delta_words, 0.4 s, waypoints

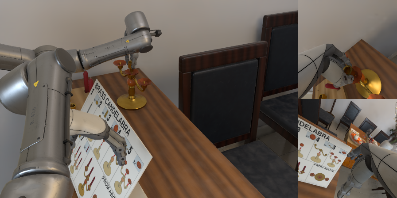R -116 517 572, 1 100 0, 97 -1 25, 104, tips 9 -10 133, 25 112 135, 7 113 135, -11 113 131. L -56 615 1260, 0 100 0, 35 0 -94, 24, tips 15 -29 134, 26 -69 135, 7 -70 135, -12 -46 60. Base. Camera 806, 1 53 85, 100 -2 0

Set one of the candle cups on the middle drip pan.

R right 0 L left 1 down 8 tipaway 0 close 15t500488497i499506498m499507497r500500501 B500500500
